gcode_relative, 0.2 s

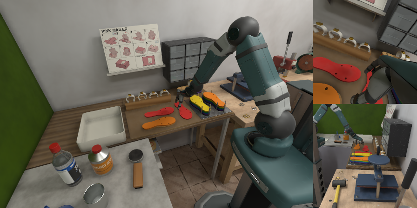R 298 -489 1012, 34 -1 -94, -3 -100 0, 46, tips 15 5 125, 15 89 126, 6 44 74. Base. Camera 493 366 1581, -5 -84 -54, -99 10 -6

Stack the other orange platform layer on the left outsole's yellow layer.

G91 G1 X0.0 Y0.0 Z0.0 A0.0 B0.0 C0.0 S46.7
M100 (base) 29.8 1.4 5.8
